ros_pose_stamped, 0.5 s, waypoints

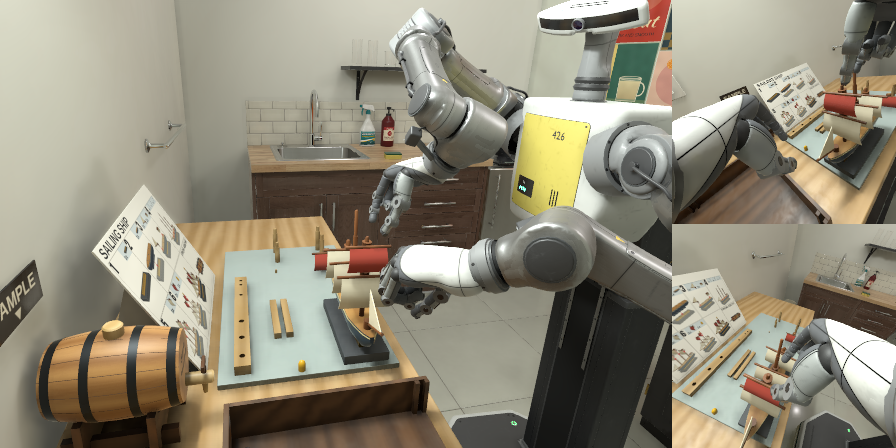R 524 127 280, 40 0 -92, 11 -99 5, 24, tips 14 23 134, 16 79 135, 7 47 80, -11 43 71. L 531 310 218, 14 -45 -88, -88 35 -32, 18, tips 15 -27 135, 17 -75 136, 7 -47 80, -11 -43 71. Base. Camera 721 843 536, -15 -93 -34, -99 15 2
right_pose: {position: {x: 0.5236, y: 0.1275, z: 0.2801}, orientation: {x: 0.977, y: 0.057, z: 0.203, w: 0.011}}
right_gripper: {position: 0.0240}
right_thumb: {thumb_x: 0.0140, thumb_y: 0.0228, thumb_z: 0.1341}
right_index: {index_x: 0.0165, index_y: 0.0792, index_z: 0.1352}
right_middle: {middle_x: 0.0068, middle_y: 0.0467, middle_z: 0.0799}
right_ring: {ring_x: -0.0106, ring_y: 0.0434, ring_z: 0.0714}
left_pose: {position: {x: 0.5312, y: 0.3101, z: 0.2181}, orientation: {x: 0.518, y: -0.821, z: 0.234, w: 0.061}}
left_gripper: {position: 0.0179}
left_thumb: {thumb_x: 0.0146, thumb_y: -0.0270, thumb_z: 0.1346}
left_index: {index_x: 0.0167, index_y: -0.0750, index_z: 0.1357}
left_middle: {middle_x: 0.0071, middle_y: -0.0472, middle_z: 0.0801}
left_ring: {ring_x: -0.0108, ring_y: -0.0434, ring_z: 0.0712}
base: {forward: 0.0000, left: 0.0000, turn_left: 0.000}

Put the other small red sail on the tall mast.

right_pose: {position: {x: 0.5143, y: 0.0395, z: 0.2581}, orientation: {x: 0.979, y: 0.052, z: 0.199, w: 0.008}}
right_gripper: {position: 0.0236}
right_thumb: {thumb_x: 0.0136, thumb_y: 0.0225, thumb_z: 0.1340}
right_index: {index_x: 0.0161, index_y: 0.0794, index_z: 0.1351}
right_middle: {middle_x: 0.0067, middle_y: 0.0468, middle_z: 0.0800}
right_ring: {ring_x: -0.0106, ring_y: 0.0434, ring_z: 0.0715}
left_pose: {position: {x: 0.5314, y: 0.3099, z: 0.2182}, orientation: {x: 0.518, y: -0.821, z: 0.234, w: 0.061}}
left_gripper: {position: 0.0177}
left_thumb: {thumb_x: 0.0146, thumb_y: -0.0271, thumb_z: 0.1346}
left_index: {index_x: 0.0166, index_y: -0.0749, index_z: 0.1357}
left_middle: {middle_x: 0.0071, middle_y: -0.0474, middle_z: 0.0802}
left_ring: {ring_x: -0.0108, ring_y: -0.0435, ring_z: 0.0708}
base: {forward: 0.0001, left: 0.0001, turn_left: 0.000}
